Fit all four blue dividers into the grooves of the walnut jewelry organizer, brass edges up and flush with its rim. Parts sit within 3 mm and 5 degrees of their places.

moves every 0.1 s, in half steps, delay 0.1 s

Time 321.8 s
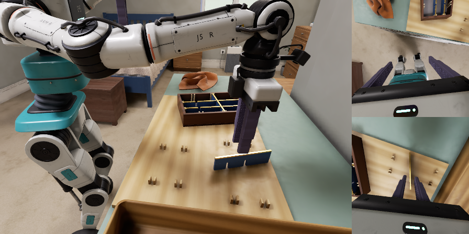C530 R534573348500600501510501400028e460518349 L450527451500600500518500402128e442471525

R500500500
hold
hold
R500516500e501500498
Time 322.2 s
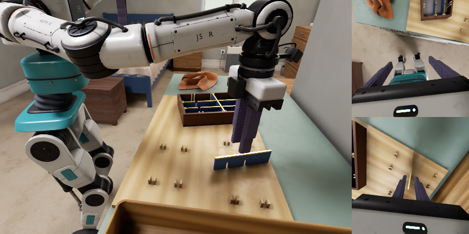C530 R534573348500600500519500402028e460518348 L450527451500600500518500402128e442471525

R500532500e501506498
R500540500
R500542500
R500536500
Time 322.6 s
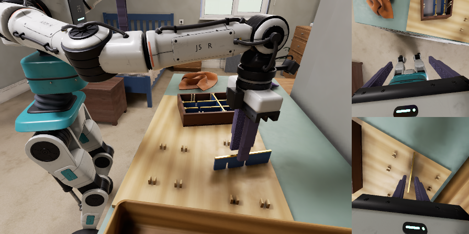C530 R534580348500600500519500402028e460519348 L450527451500600500518500402128e442471525

R500528500
R500516500
hold
hold
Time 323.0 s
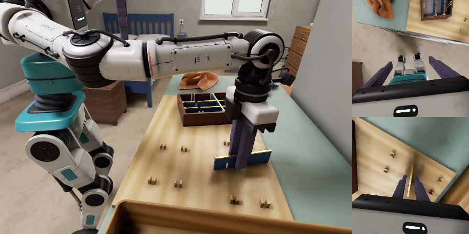C530 R534585348500600500519500402028e459522348 L450527451500600500518500402128e442471525

R500498500500500500472
hold
hold
hold
hold
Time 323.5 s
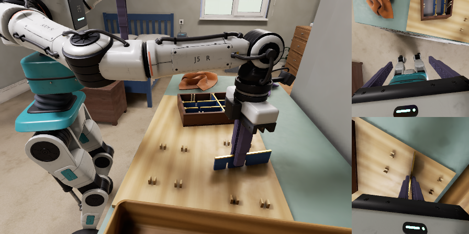C530 R534585348500600500519500402004e459522348 L450527451500600500518500402128e442471525

hold
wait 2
R502476501
R501450503
R498426508
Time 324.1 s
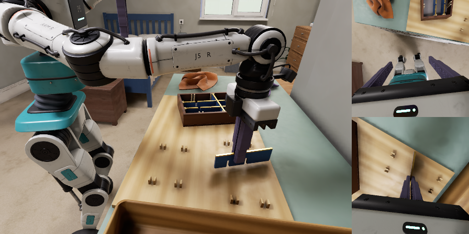C530 R535581348500600500519500402004e459521348 L451527451500600500518500402128e442471525

R492420521500498500500
R482446554501484503500
R474478588501470503500
R470494604500462500500e497508496
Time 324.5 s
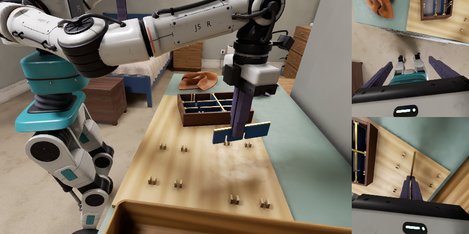C530 R532568357500600500527500404004e460517347 L450527451500600500518500402128e442471525

R467498606502462501500
R467498606502462501500
R470500606502460501500
R468502605501460503500
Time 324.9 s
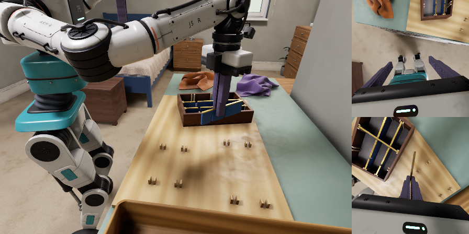C530 R526567377501600500550499413004e460519348 L450527451500600500518500402128e442471525

R468504605501462503500e519498530
R470506606502462501500e519490530
R470506599502462501500e521494535
R477504578500462500500
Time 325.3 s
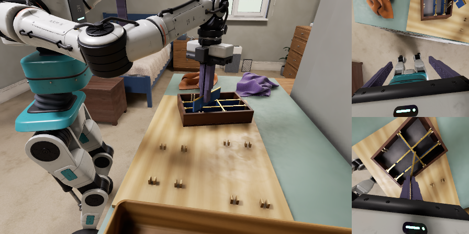C530 R519568403500600500576500435004e464519354 L450527451500600500518500402128e442471525

R485502553500460500500
R491502527502452501500
R498500508502444501500
R500500500502442501500
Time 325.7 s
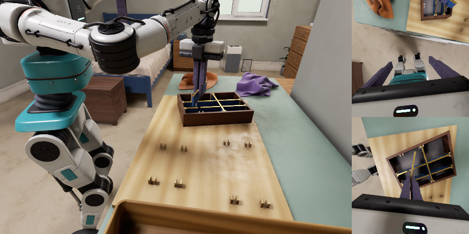C530 R516569413500600500593500464004e467520360 L450527451500600500518500402128e442471525

R500502500501442498500
R501508498501450498500
R501512498500460500500
R500510500500478500500
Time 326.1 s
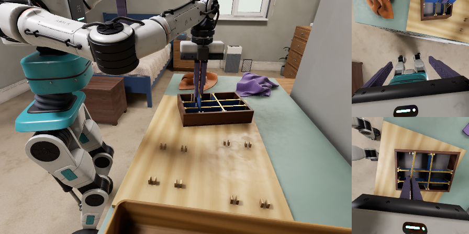C530 R516570413500600500600500504004e466520359 L450527451500600500518500402128e442471525

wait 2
R500500500500500500500
hold
R500502500
R500508500
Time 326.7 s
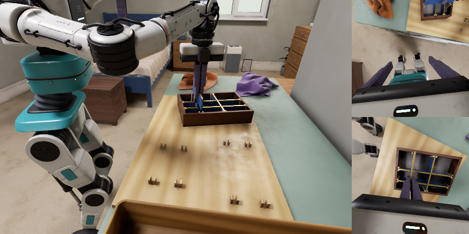C530 R516571413500600500599500510004e466520359 L450527451500600500518500402128e442471525

R498514499
R498518499500498500500
R500518500
R500520500
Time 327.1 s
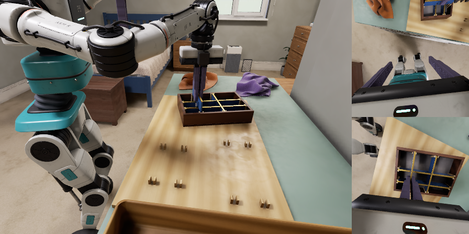C530 R516573413500600500599500510004e466521359 L450527451500600500518500402128e442471525

R500524500
R500526500
R500526500
R500526500
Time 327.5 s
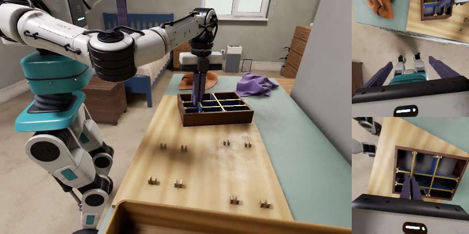C530 R516578413500600500599500511004e465523359 L450527451500600500518500402128e442471525

R500522500
R500512500
R500504500
hold
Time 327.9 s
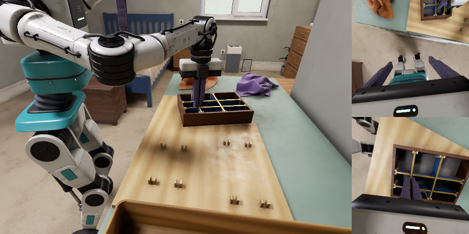C530 R516583413500600500599500511004e465525359 L450527451500600500518500402128e442471525

hold
R500502500500502500524
hold
hold
hold
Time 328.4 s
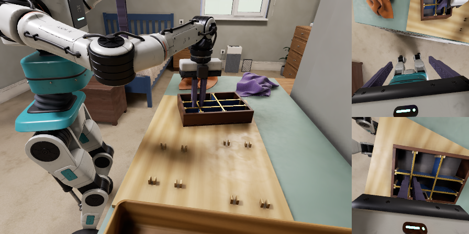C530 R516583413500600500599500510023e465525359 L450527451500600500518500402128e442471525

hold
hold
R500486500
R500464500e506478501
R496438500
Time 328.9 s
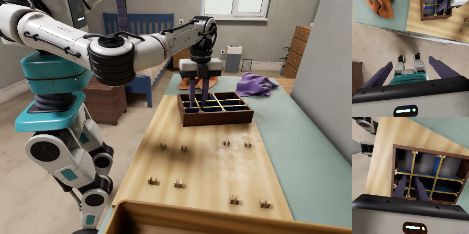C530 R516582413500600500599500510028e465525359 L450527451500600500518500402128e442471525

R487418498
R470414494499500502540e497456483
R445420488499498502540e489442468
R436438488500498500540e482444460
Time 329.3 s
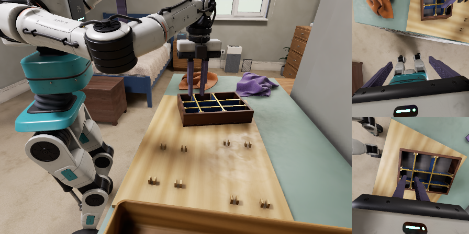C530 R513566412500600500599500510028e465517357 L451527451500600500518500402128e442471525

R447458489500500500540e482454464
R465476494501502503520e487470480 Le498498499
hold
R498500499499500502500
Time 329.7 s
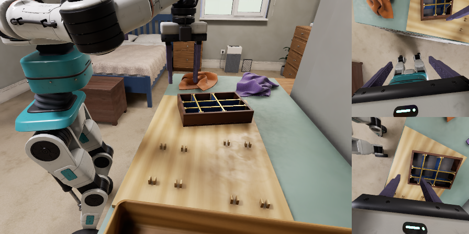C530 R502555410501600500599499510069e461507349 L450527451500600500518500402128e442471525

hold
hold
hold
hold
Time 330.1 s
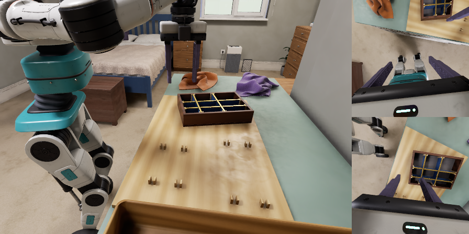C530 R502555410500600500599500510069e462507349 L450527451500600500518500402128e442471525

hold
hold
hold
hold
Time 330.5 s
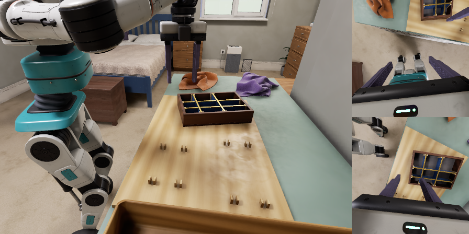C530 R502555410500600500599500510069e462507349 L450527451500600500518500402128e442471525

hold
hold
hold
hold
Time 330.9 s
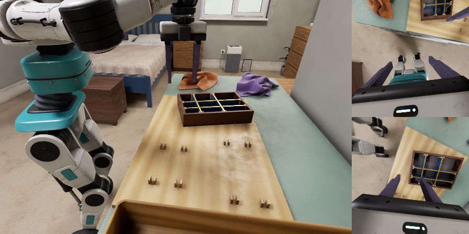C530 R502555410500600500599500510069e462507349 L450527451500600500518500402128e442471525

done
